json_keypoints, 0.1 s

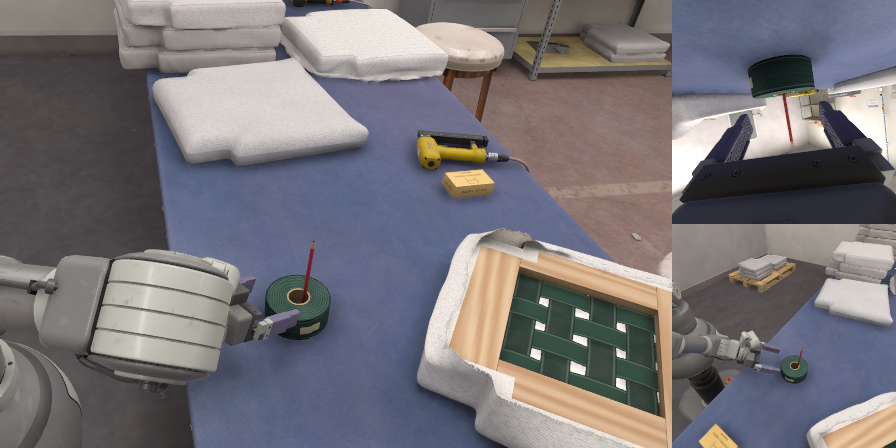R 452 -160 87, 92 -6 -38, 6 100 0, 94. Camera -83 -623 799, 67 44 -61, 61 -78 11
{"arm": {"points": [341.3, -153.6, 133.2, 448.6, -217.0, 87.4, 455.5, -103.5, 87.5]}}

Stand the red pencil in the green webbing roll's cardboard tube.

{"arm": {"points": [332.3, -153.3, 134.2, 439.8, -216.5, 88.6, 446.4, -103.0, 88.6]}}
